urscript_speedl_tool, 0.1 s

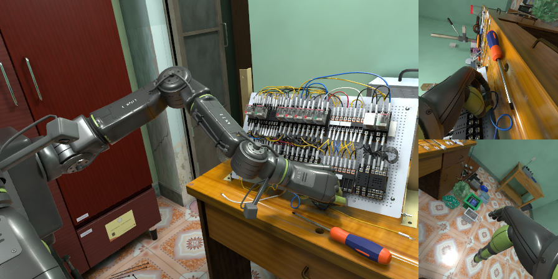R -173 259 173, 0 100 0, 72 0 -70, 96, tips 15 -12 123, 21 106 124, 4 106 125, -13 107 122, -28 104 102. L 230 406 537, 55 72 42, -73 18 66, 0, tips 18 -38 106, 19 -52 108, 7 -45 62, -10 -43 56, -22 -42 51. Camera 425, -5 38 92, 99 12 0

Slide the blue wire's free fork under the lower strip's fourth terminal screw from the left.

speedl(in_tool([0.000, 0.000, 0.000, 0.00, 0.00, 0.00]), a=5) # right
rq_move(0) # right
set_thumb([0.000, 0.000, 0.000]) # right
set_index([0.000, 0.000, 0.000]) # right
set_middle([0.000, 0.000, 0.000]) # right
set_ring([0.000, 0.000, 0.000]) # right
set_little([0.000, 0.000, 0.000]) # right
speedl(in_tool([-0.007, -0.004, -0.003, 0.00, 0.00, 0.00]), a=5) # left
rq_move(255) # left
set_thumb([0.000, 0.000, 0.000]) # left
set_index([0.000, 0.000, 0.000]) # left
set_middle([0.000, 0.000, 0.000]) # left
set_ring([0.000, 0.000, 0.000]) # left
set_little([0.000, 0.000, 0.000]) # left
